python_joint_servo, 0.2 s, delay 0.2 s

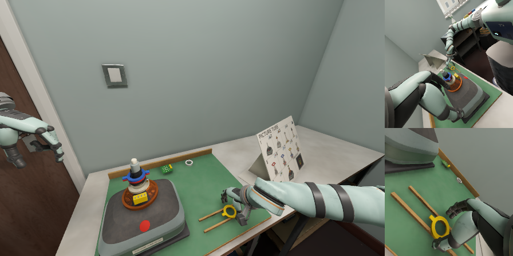R joints 93 72 -84 118 -142 60 -134, 553 -160 803, 0 0 -100, 93 36 0, 57, tips 13 4 105, 20 74 106, 6 74 106. L joints 131 95 -93 87 -69 109 99, 480 313 1086, -17 -5 -98, -26 97 0, 33, tips 13 -8 104, 12 -71 105, 5 -37 62. Torso joints 128. Base. Head -2 7. Camera 247 -3 1266, 91 -4 -41, -4 -100 1
right.servo_j([1.626, 1.256, -1.472, 2.067, -2.486, 1.054, -2.341])
right.gripper.move(0.057)
right.move_thumb(0.013, 0.004, 0.105)
right.move_index(0.020, 0.074, 0.106)
right.move_middle(0.006, 0.074, 0.106)
left.servo_j([2.286, 1.650, -1.624, 1.516, -1.205, 1.897, 1.732])
left.gripper.move(0.033)
left.move_thumb(0.013, -0.008, 0.104)
left.move_index(0.012, -0.071, 0.105)
left.move_middle(0.005, -0.037, 0.062)
torso.move(0.128)
base.move(0.000, 0.000, 0.000)
head.move(-0.037, 0.128)

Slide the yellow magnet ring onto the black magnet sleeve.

right.servo_j([1.599, 1.241, -1.478, 2.058, -2.521, 1.041, -2.319])
right.gripper.move(0.045)
right.move_thumb(0.013, 0.010, 0.105)
right.move_index(0.020, 0.068, 0.106)
right.move_middle(0.006, 0.065, 0.106)
left.gripper.move(0.034)
left.move_thumb(0.013, -0.007, 0.104)
left.move_index(0.013, -0.071, 0.105)
head.move(-0.036, 0.130)
